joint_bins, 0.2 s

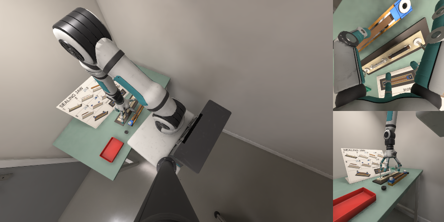R joints -8 39 129 -1 12 -2, 434 53 86, 0 0 -100, 98 19 0, 127, tips 0 -72 147, 113 -37 129, 42 58 147, -42 57 147, -113 -37 129. Torso joints 857. Base. Camera -25 142 927, 21 -29 -93, -81 -59 0

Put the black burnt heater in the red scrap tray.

122 135 113 128 136 134 180 128 131 128 128 128 128 125 123 128 132 124 128 128 128 128 128 128 128 128
